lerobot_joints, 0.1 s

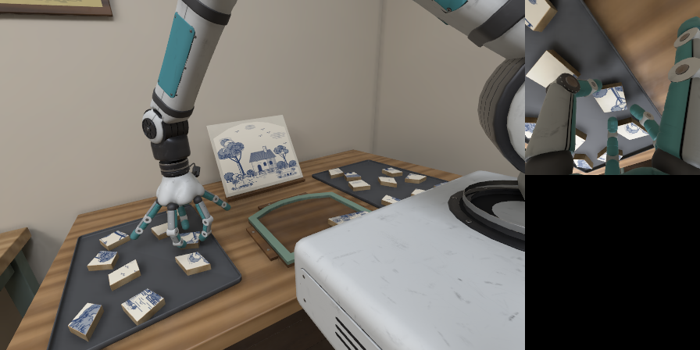R joints -31 38 101 0 41 -152, 527 281 34, 0 0 -100, -100 -5 0, 61, tips 0 -39 146, 112 -37 129, 23 31 147, -23 31 147, -113 -37 129. Torso joints 692. Base. Camera -8 317 341, 86 -38 -34, -43 -90 -9
{"j1.pos": -30.9, "j2.pos": 37.5, "j3.pos": 101.2, "j4.pos": 0.0, "j5.pos": 41.0, "j6.pos": -151.9, "grip.pos": 39, "thumb_x.pos": 0.0, "thumb_y.pos": -38.7, "thumb_z.pos": 146.3, "index_x.pos": 112.3, "index_y.pos": -36.8, "index_z.pos": 129.4, "middle_x.pos": 22.5, "middle_y.pos": 30.8, "middle_z.pos": 146.8, "ring_x.pos": -22.5, "ring_y.pos": 31.3, "ring_z.pos": 146.8, "little_x.pos": -112.7, "little_y.pos": -36.9, "little_z.pos": 129.2, "t1.pos": 691.9, "forward.pos": 0.0, "left.pos": 0.0, "turn_left.pos": 0.0}

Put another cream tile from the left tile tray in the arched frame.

{"j1.pos": -30.9, "j2.pos": 38.6, "j3.pos": 101.1, "j4.pos": 0.0, "j5.pos": 39.9, "j6.pos": -151.9, "grip.pos": 36, "thumb_x.pos": 0.0, "thumb_y.pos": -36.2, "thumb_z.pos": 146.3, "index_x.pos": 111.5, "index_y.pos": -36.6, "index_z.pos": 129.8, "middle_x.pos": 20.5, "middle_y.pos": 27.8, "middle_z.pos": 146.8, "ring_x.pos": -20.5, "ring_y.pos": 27.8, "ring_z.pos": 146.8, "little_x.pos": -112.8, "little_y.pos": -36.7, "little_z.pos": 130.0, "t1.pos": 692.0, "forward.pos": -0.1, "left.pos": -0.1, "turn_left.pos": 0.0}
